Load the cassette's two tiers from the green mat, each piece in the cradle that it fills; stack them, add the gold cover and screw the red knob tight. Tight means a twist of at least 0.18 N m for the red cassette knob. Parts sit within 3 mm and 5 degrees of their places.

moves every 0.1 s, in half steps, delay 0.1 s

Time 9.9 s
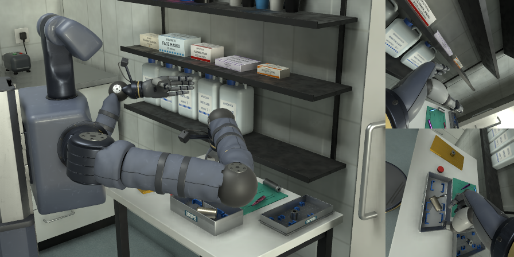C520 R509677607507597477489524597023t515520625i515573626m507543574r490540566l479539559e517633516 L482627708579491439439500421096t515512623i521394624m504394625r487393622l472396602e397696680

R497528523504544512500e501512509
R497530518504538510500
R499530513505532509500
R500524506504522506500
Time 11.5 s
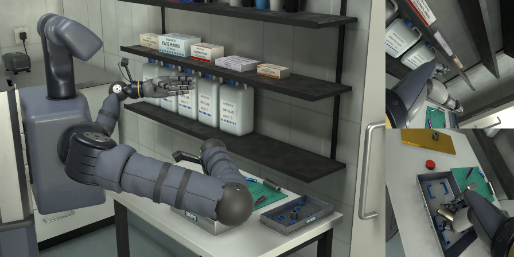C520 R504697610491598480520521596023t515520625i515573626m507543574r490540566l479539559e515644516 L482627708579491439439500421096t515512623i521394624m504394625r487393622l472396602e397696680

hold
Rt500507500i500493500
hold
Rt500507500i500493500
Rt500506500i501493500
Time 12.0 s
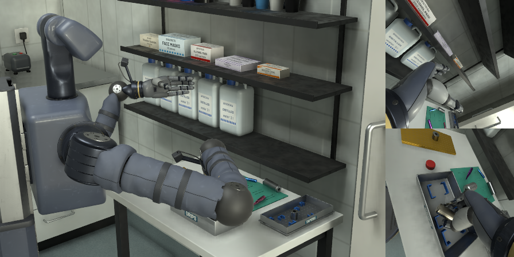C520 R504697610491598480519521596015t515525625i515568626m507543574r490540566l479539559e515644516 L482627708579491439439500421096t515512623i521394624m504394625r487393622l472396602e397696680

Rt500504499i501494499
Rt500510497i501489496m500500497r500500498l500501498
Rt501515496i502484495r500500497l501500497
Rt501515496i502485495m500500497
R500488500t501516496i502485496m500500497r500500497l501501497
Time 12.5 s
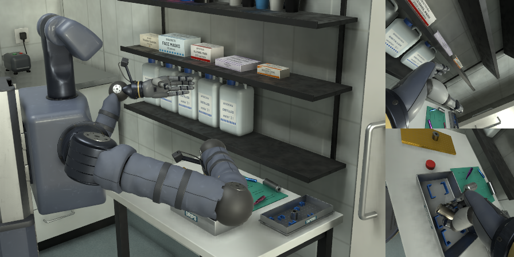C520 R504698610491598480520521596013t515526624i515566625m507543572r490540564l479539557e515644516 L482627708579491439439500421096t515512623i521394624m504394625r487393622l472396602e397696680

R500470500500498500500m500500497r500500497l501501498
R501452498498488499500t501515496m500500497l500500498
R503440497496474498500m500500497r500500497l500500498
R507434492496460498500
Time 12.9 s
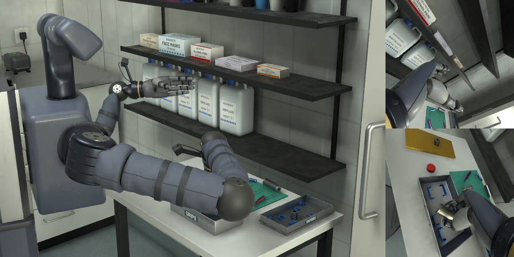C520 R504690609493597479514522597013t515527624i515566626m507544568r490540561l479540555e516642517 L482627708579491439439500421096t515512623i521394624m504394625r487393622l472396602e397696680

R513432488494452498500m500500497r500501497l500501498e509456506
R518436482493448495500e507460505
R522444477493442495500m500500497r500501498l500501498e505468504
R526464474495442496500e502482501
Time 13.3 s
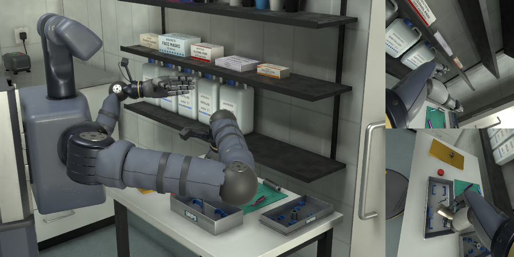C520 R508677606504597474479526594013t515527624i515566626m507544565r490541558l479541552e517633518 L482627708579491439439500421096t515512623i521394624m504394625r487393622l472396602e397695680

R526490474495446496500e501490498
R520520478495452496500m500501499r500501499l500501499e500504500
R512546486497460497500
R505562493497472497500
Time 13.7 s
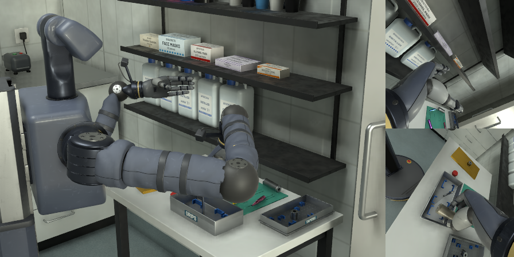C520 R513677601517595475446530579013t515527624i515566626m507544563r490542556l478542551e518631518 L482627708579491439439500421096t515512623i521394624m504394625r487393622l472396602e397696680

R501566498
R500558500
R501548498
R501530498
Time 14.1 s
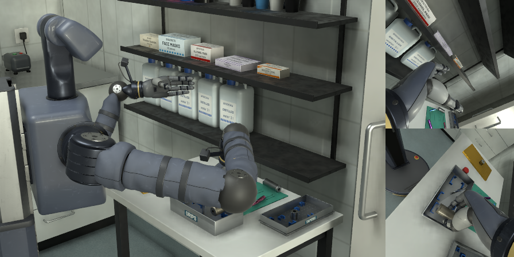C520 R513690601520595476440531574013t515527624i515566626m507545563r490542556l478542551e517637518 L482627708579491439439500421096t515512623i521394624m504394625r487393622l472396602e397696680

R498514499
hold
hold
R500498500
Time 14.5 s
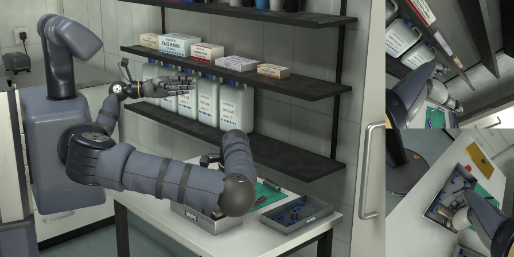C520 R513693601520595476440531574013t515527624i515566626m507545563r490542556l478542551e517640518 L482627708579491439439500421096t515512623i521394624m504394625r487393622l472396602e397696680

R500500500499500502500
R501504498496500505500
R501508498496500505500
R500510500
R500510500
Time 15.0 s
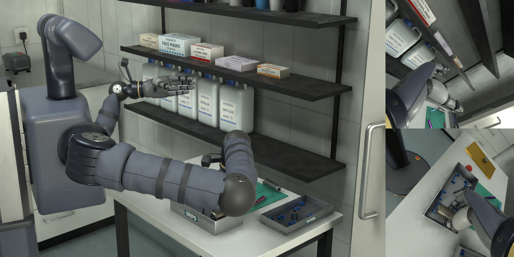C520 R513694600518595474439531573013t515527624i515566626m507545563r490542556l478542551e517640519 L482627708579491439439500421096t515512623i521394624m504394625r487393622l472396602e397696680

R500512500
R500512500
R498510499
R498506499
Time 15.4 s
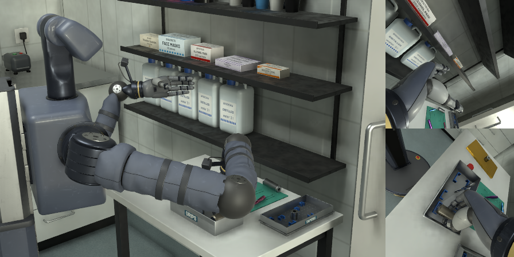C520 R513697600517595474439531573013t515527624i515566626m507545563r490542556l478542551e516642519 L482627708579491439439500421096t515512623i521394624m504394625r487393622l472396602e397696680

R500502500
R500500500
hold
hold
R500500500t500507498i501492498
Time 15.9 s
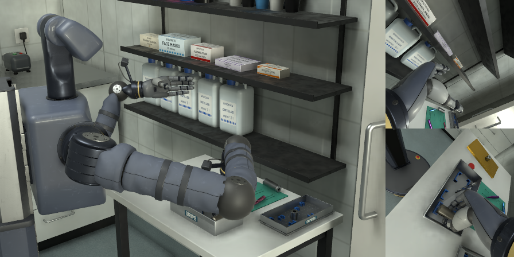C520 R513697600517595474439531573013t515527624i515566626m507545563r490542556l478542551e516642519 L482627708579491439439500421096t515512623i521394624m504394625r487393622l472396602e397696680

Rt500499500i500499500
Rt500499500i500502500
Rt500498500i500503500
Rt500497500i500505500
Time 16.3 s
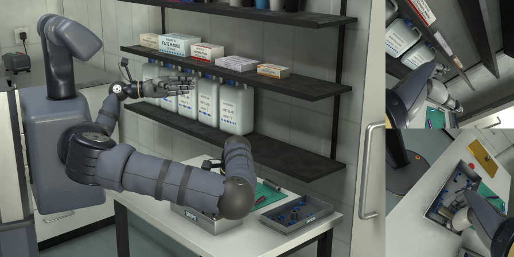C520 R513697600517595474439531573016t515524625i515567626m507545563r490542556l478542551e516642519 L482627708579491439439500421096t515512623i521394624m504394625r487393622l472396602e397696680

Ri500504500
Ri500504500
Rt500497500
R501492498i500503500
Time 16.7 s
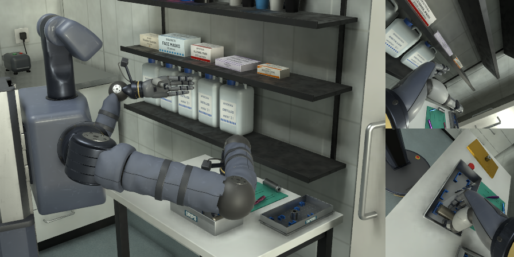C520 R513697600518595474439531573018t515524624i515570625m507545563r490542556l478542551e516642519 L482627708579491439439500421096t515512623i521394624m504394625r487393622l472396602e397696680

R501474498
R500454500i500501500
R500436500m500500501
R500426511503500499500t500501500i500499500m500499502r500499502l500499501e508460507
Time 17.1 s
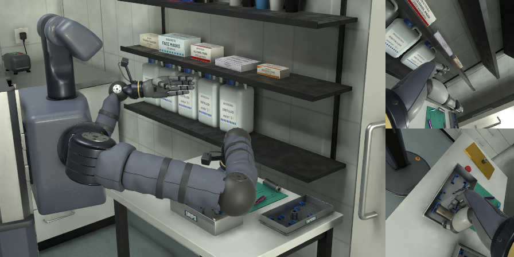C520 R513690600518595474439531573022t515521624i515572625m507545563r490542556l478542551e517640519 L482627708579491439439500421096t515512623i521394624m504394625r487393622l472396602e397696680

R503424529510496497500m500499506r500499504l500498504
R503440555516494493500t500502500i500499500m499500506l501497504
R506468582521492491500m499500506r500499507l501499505
R508494598523490490500m499500506
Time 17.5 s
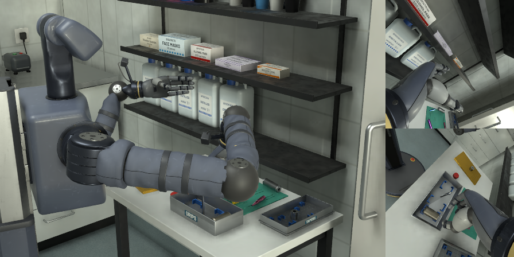C520 R514676609522596483438527574020t515523624i515571625m506544569r490541560l478539554e518633522 L482627708579491439439500421096t515512623i521394624m504394625r487393622l472396602e397695680

R509512601525490491500m500499504l500500502
R508522592525490491500i500499500m500500502r500500502l500500502
R506526580523492492500m500501501e496522542
R506528565518494492500m500501501l500500502
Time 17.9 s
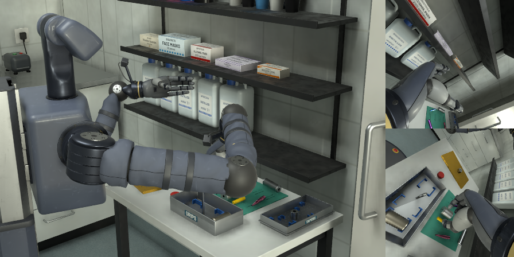C520 R516680632529596503434518573019t515523624i515571625m506543573r490540565l478539558e519638537 L482627708579491439439500421096t515512623i521394624m504394625r487393622l472396602e397695680

R504532549515494495500
R502526531510496496500
R501514513r500500501
R502502501503500499500
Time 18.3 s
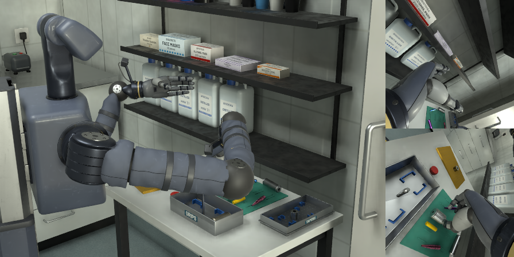C520 R517684640532594511433515572019t515523624i515571625m506544574r490540566l478539559e518641541 L482627708579491439439500421096t515512623i521394624m504394625r487393622l472396602e397695680

R501500498
hold
R503510499t500495500i500505500
R509528495
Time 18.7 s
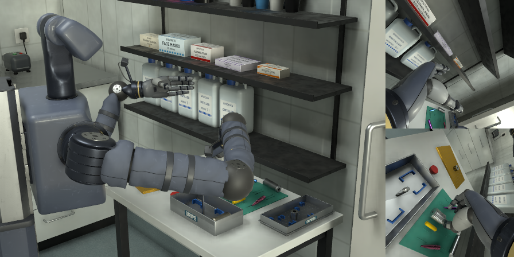C520 R517685640532594511433514572019t515523624i515571625m506544574r490540566l478539559e518641541 L482627708579491439439500421096t515512623i521394624m504394625r487393622l472396602e397695680

R509542493500502500500
R507546494
R505540498
R503534499
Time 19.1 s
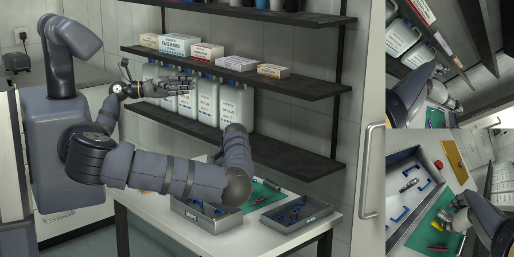C520 R519693639532594511433514573026t515518624i515576625m506544574r490540566l478539559e517645540 L482627708579491439439500421096t515512623i521394624m504394625r487393622l472396602e397695680

R500522500
R498510499
hold
hold
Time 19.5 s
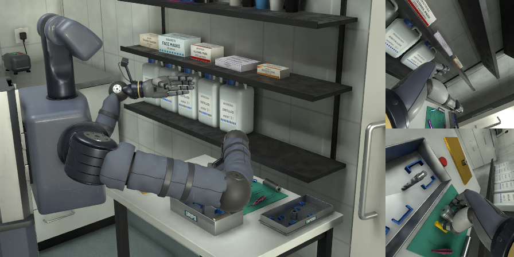C520 R519697639532594511433514573027t515518624i515576625m506544574r490540566l478539559e516648540 L482627708579491439439500421096t515512623i521394624m504394625r487393622l472396602e397695680

Rt500506500i500495500
hold
Rt500506500i500495500
Rt500505500i500495500
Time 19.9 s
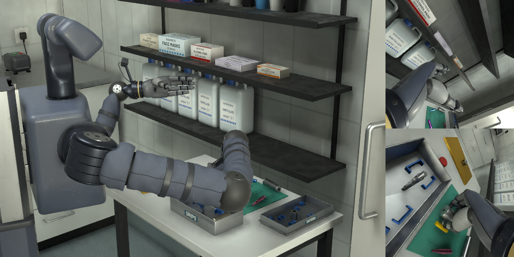C520 R519697639532594511433514573020t515523624i515572625m506544574r490540566l478539559e516648540 L482627708579491439439500421096t515512623i521394624m504394625r487393622l472396602e397695680

Rt500499500i500495500
Rt500503499i500496499r500500499
Rt501509498i501491498m500500498r500500497l501500498
Rt501516496i501488496m500500497
R500490500i501487497m500500497r500500497l501501497
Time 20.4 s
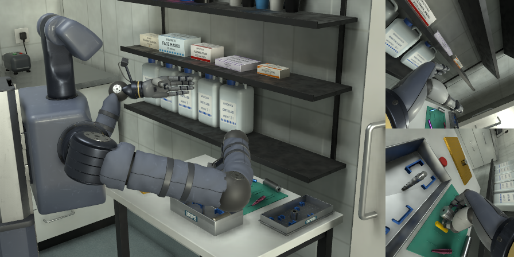C520 R519697639532594511433514573018t515523624i515570625m506544574r490540565l478539559e516648540 L482627708579491439439500421096t515512623i521394624m504394625r487393622l472396602e397695680

R498470499502500501500t501515497i502486497m500500497r500500497
R493450497503502503500m500500497l500500498
R484436491506502507500m500500497r500500497l500500498e508472480
R474422483511502511500m500500497l500500498
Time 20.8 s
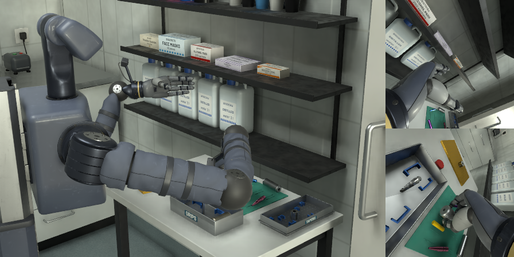C520 R519692639531594512433512574016t515525624i516570625m506544570r491540562l479540556e517646539 L482627708579491439439500421096t515512623i521394624m504394625r487393622l472396602e397695680

R465412475514502512500m500500497r499500497l500501498
R454410470516502515500
R444410467516502515500m500500497r500501498l500501498
R435422463517504518500
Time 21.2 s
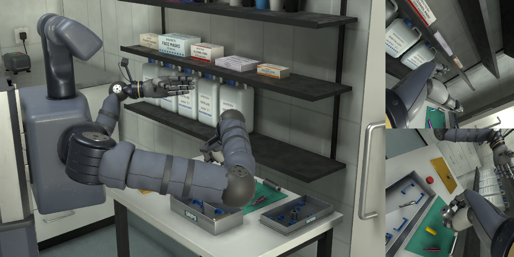C520 R509671634522595522434497575016t515525624i516570626m506544566r490540558l478541553e518640528 L482627708579491439439500421096t515512623i521394624m504394625r487393622l472396602e397695680

R425442457520504519500e491504436
R427488456520502519500i501486496m500501498r500501499l500501499e484524429
R443546464517502516500e474548436
R465586479514502512500e469564444
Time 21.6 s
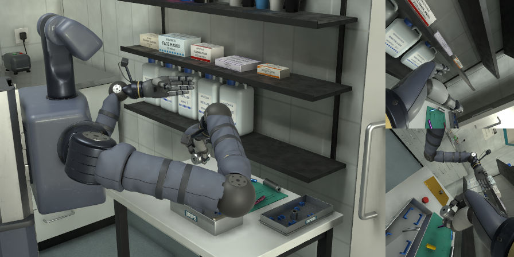C520 R495662626512593534437481575017t515525624i516569625m506544564r491541557l478542552e516642518 L482627708579491439439500421096t515512623i521394624m504394625r487393622l472396602e397695680

R482596491511502509500r499501499e468562461
R493590495508500507500e472552474
R499576497
R500562500
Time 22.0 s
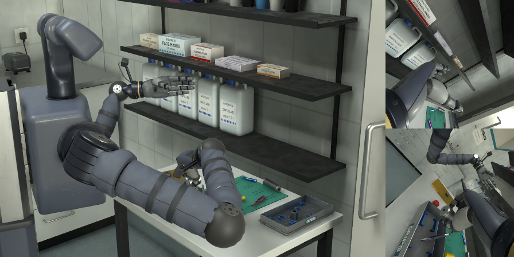C520 R490681624506591542440470574017t515525624i515569625m506545562r490542556l478542551e509655509 L482627708579491439439500421096t515512623i521394624m504394625r487393622l472396602e397695680

R500546500
R500530500
R500514500
hold
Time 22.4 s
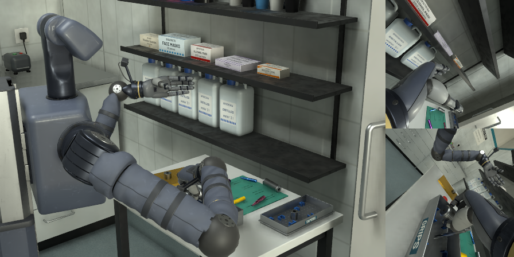C520 R490692624505590542440469574017t515525624i515569625m506545562r490542556l478542551e507660508 L482627708579491439439500421096t515512623i521394624m504394625r487393622l472396602e397695680

hold
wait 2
R498502499504504495500
R498504499507506492500
R499508497505504493500
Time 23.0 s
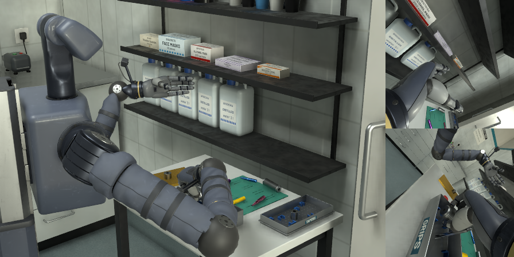C520 R490692624507590543440469574017t515525624i515569625m506545562r490542556l478542551e506660508 L482627708579491439439500421096t515512623i521394624m504394625r487393622l472396602e397695680

R499508497
R500510500
R500510500
R500510500
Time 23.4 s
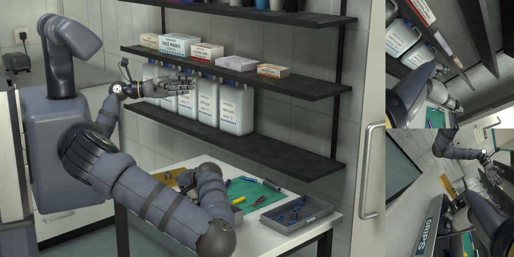C520 R490694624510589545441469574017t515525624i515569625m506545562r490542556l478542551e505661507 L482627708579491439439500421096t515512623i521394624m504394625r487393622l472396602e397695680

R500508500
R500508500
R500508500
R498506499
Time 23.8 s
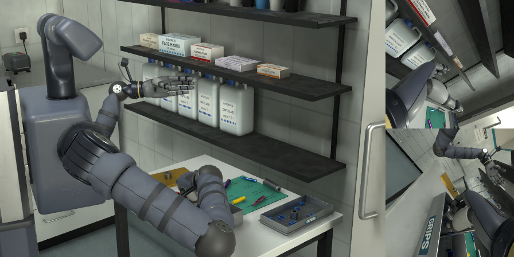C520 R490696624510589545441469574017t515525624i515569625m506545562r490542556l478542551e505662507 L482627708579491439439500421096t515512623i521394624m504394625r487393622l472396602e397695680

hold
hold
hold
Rt500507499i501493499
Rt501500500i500499500
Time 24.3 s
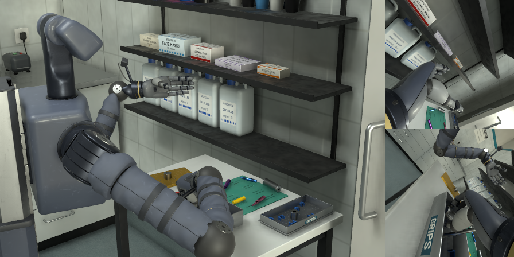C520 R490697624510589545441469574017t515525624i515569625m506545562r490542556l478542551e505662507 L482627708579491439439500421096t515512623i521394624m504394625r487393622l472396602e397695680

Rt500498500i500501500
Rt500497500i500502500
Rt500497500i500502500
hold
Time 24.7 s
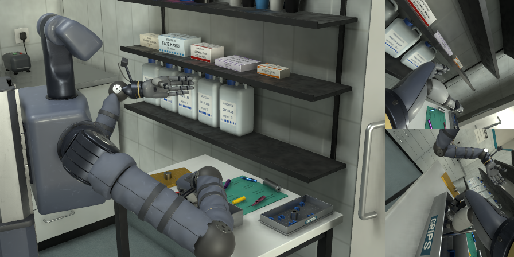C520 R490697624510589545441469574020t515523624i515572625m506545562r490542556l478542551e505662507 L482627708579491439439500421096t515512623i521394624m504394625r487393622l472396602e397695680

hold
Rt500498500
R500492500
R501478498t501497500
R502460501m500499503r500499502l500499502
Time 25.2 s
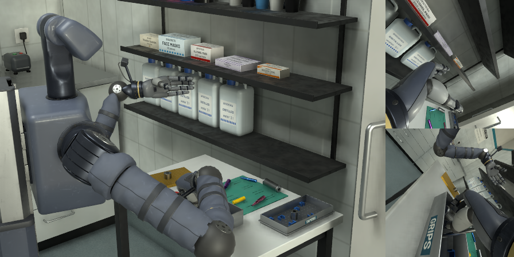C520 R490696624510589545441469574023t515521624i515573625m506545562r490542556l478542551e505661506 L482627708579491439439500421096t515512623i521394624m504394625r487393622l472396602e397695680

R500444500t500499500m500498507r500499504l500499503
R500432500t500501500m500498508l501498505
R502422501m500499507r500499506l500499503e521460506
R504420502m500501505l501498504
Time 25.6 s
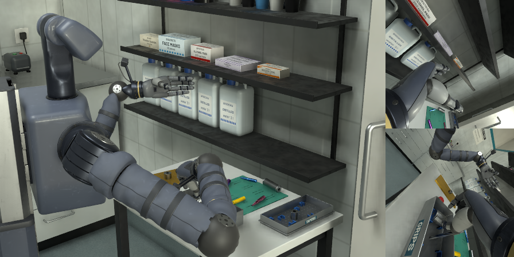C520 R490685623510589545441469574023t515520624i515573625m506543569r490541560l478541554e507658507 L482627708579491439439500421096t515512623i521394624m504394625r487393622l472396602e397695680

R506424502498498499500m500500502r500499505
R507440503m500501502r500500502l501499503
R510460502498498499500r500500502
R508480501
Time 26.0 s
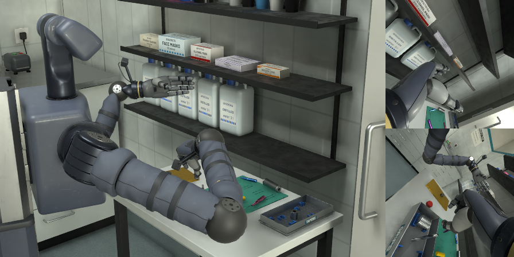C520 R492669624510589544440470574022t515521624i515573626m506543573r490540565l479539559e512649510 L482627708579491439439500421096t515512623i521394624m504394625r487393622l472396602e397696680

hold
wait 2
Rt500499500i500502500
Rt500492501i500510501
Rt500481501i500521501
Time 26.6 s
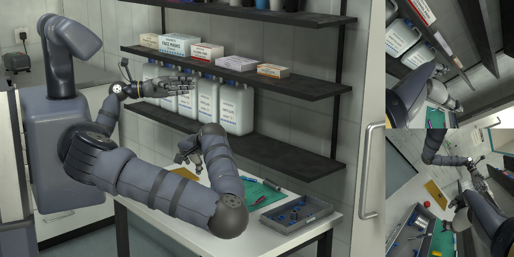C520 R493667624510589544439471574023t515521624i515573626m506544574r490540566l479539559e512648510 L482627708579491439439500421096t515512623i521394624m504394625r487393622l472396602e397695680

Rt500475500i500524499
Rt500475498i500522497
hold
Rt500492498
